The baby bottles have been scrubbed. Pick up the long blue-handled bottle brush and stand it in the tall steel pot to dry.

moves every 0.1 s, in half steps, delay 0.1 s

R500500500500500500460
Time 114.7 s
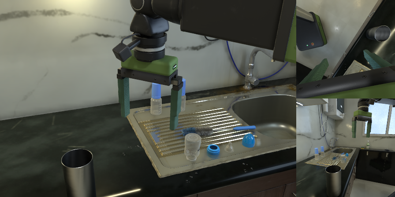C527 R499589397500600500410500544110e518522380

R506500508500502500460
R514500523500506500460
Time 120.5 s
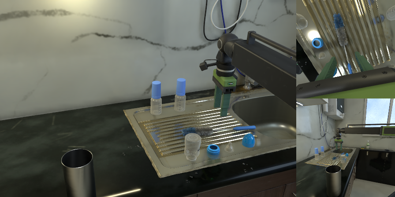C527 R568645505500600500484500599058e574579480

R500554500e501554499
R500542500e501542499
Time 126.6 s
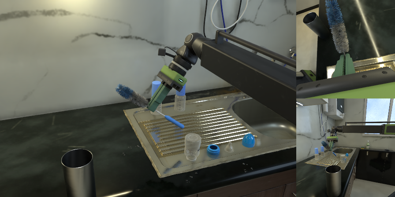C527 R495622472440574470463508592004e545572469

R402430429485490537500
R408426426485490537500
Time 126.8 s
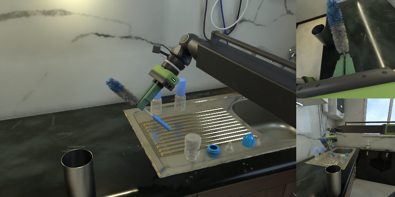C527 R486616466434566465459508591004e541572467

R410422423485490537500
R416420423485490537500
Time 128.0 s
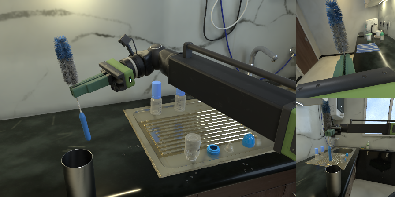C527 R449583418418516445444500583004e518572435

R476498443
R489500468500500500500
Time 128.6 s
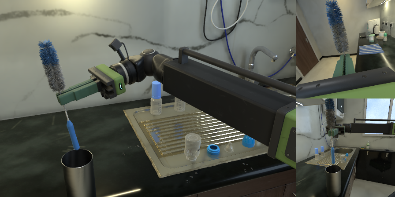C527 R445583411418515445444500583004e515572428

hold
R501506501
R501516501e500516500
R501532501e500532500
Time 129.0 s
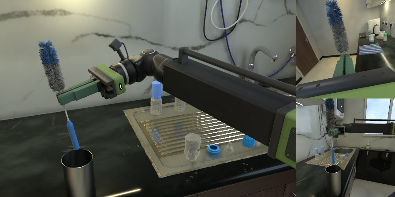C527 R445583411418515445444500583004e515573428

R500546500e500544500
R500558500e499552499
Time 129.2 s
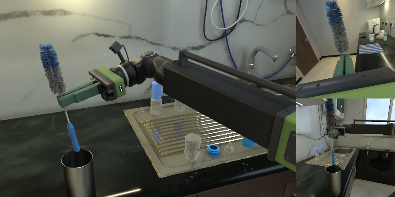C527 R445586411418516445444500583004e515577428

R500568500e499554499
R500568500e499554499
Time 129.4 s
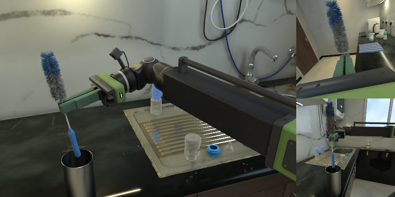C527 R445591411418516445444500583004e515582428

R500562500e500554500
R500560500e500554500
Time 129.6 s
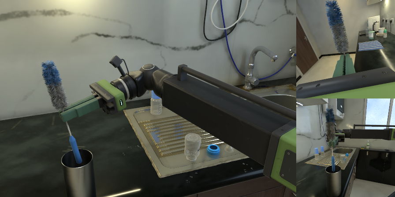C527 R445597411418517445444500583004e515587428

R500558500e500554500
R500556500e500554500
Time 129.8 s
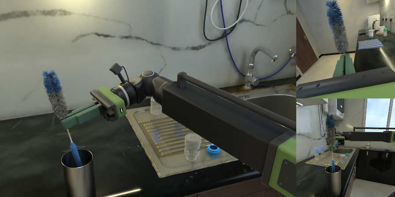C527 R445602411418517445444500583004e515592428

R500558500e500554500
R501558501e500554500
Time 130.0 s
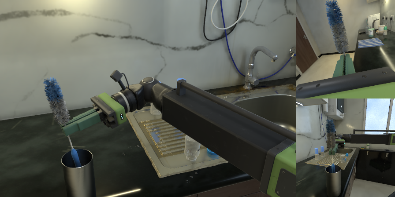C527 R445607411418517445444500583004e515597428

R501558501e500554500
R501558501e500554500
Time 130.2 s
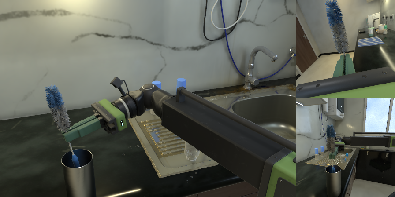C527 R445612411418517445444500583004e515602428

R500558500e500554500
R500556500e500554500
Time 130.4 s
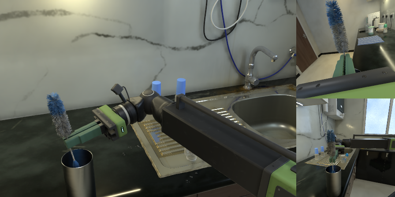C527 R445617411418517445444500583004e515607428

R500550500e500554500
R500538500e500546500
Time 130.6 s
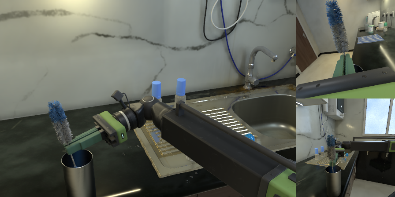C527 R445622411418517445444500583004e515612428

R500522500e500528500
hold
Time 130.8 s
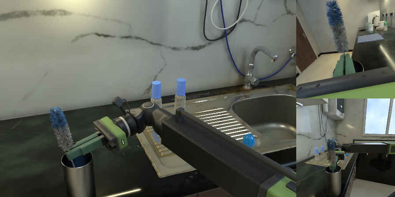C527 R445625411418516445444500583004e515615428

hold
hold
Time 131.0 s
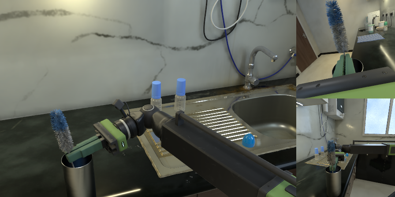C527 R445626411418515445444500583004e515615428

hold
R500500500500500500520
hold
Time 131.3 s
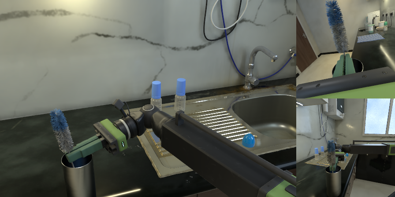C527 R445626411418515445444500583004e515615428

hold
hold
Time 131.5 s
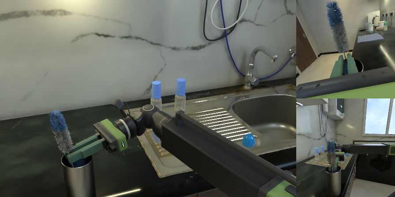C527 R445626411418516445444500583024e515615428

R504498501
R514492508497500503500
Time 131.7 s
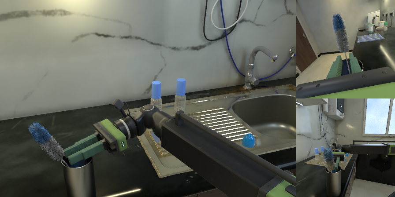C527 R445626411418516445444500583024e515615428

R528486517497500506500
R545478531495500509500
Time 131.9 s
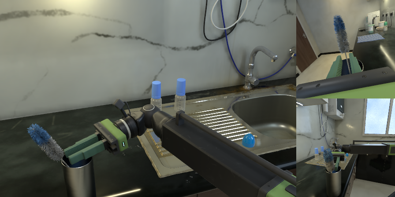C527 R447625412418514445444500583024e517615429

R560472541493500510500
R574466552492500512500
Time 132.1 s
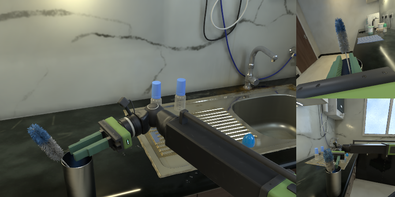C527 R451623414418512445444500583024e522615432

R582466556492500512500
R582470556493500510500
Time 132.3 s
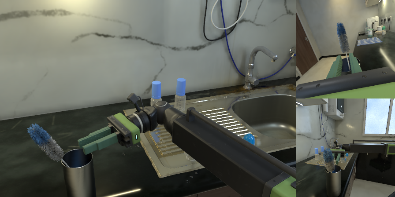C527 R458620419417507445444500583024e528615436

R574476549495498509500
R558482540495498506500
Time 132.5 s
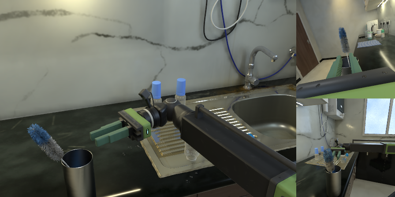C527 R465618424417504445445500583024e535615441

R544488529
R523494516499500501500
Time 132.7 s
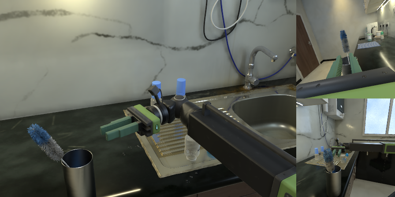C527 R470616428417501444444500583024e538615444

hold
R501498501
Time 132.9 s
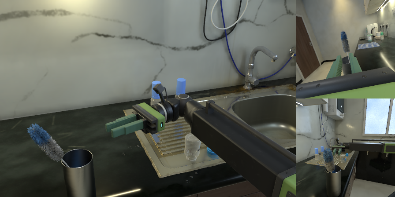C527 R472616429417501444444500583024e539615444

hold
hold
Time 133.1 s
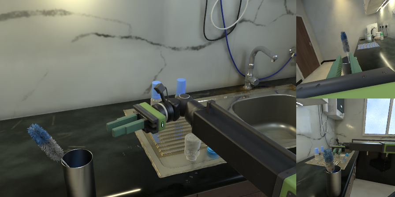C527 R472616429417501444444500583024e539615444

hold
R500500500500500500500
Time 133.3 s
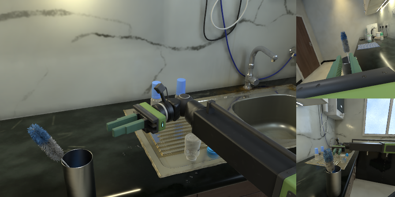C527 R472616429417501444444500583024e539615444

hold
hold
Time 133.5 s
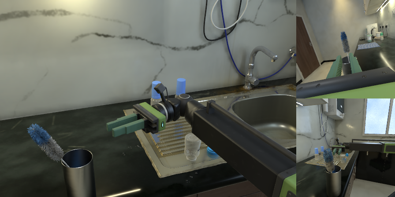C527 R472616429417501444444500583024e539615444

hold
hold
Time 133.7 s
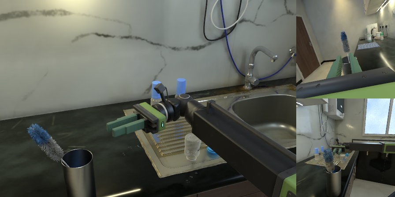C527 R472616429417501444444500583024e539615444

done
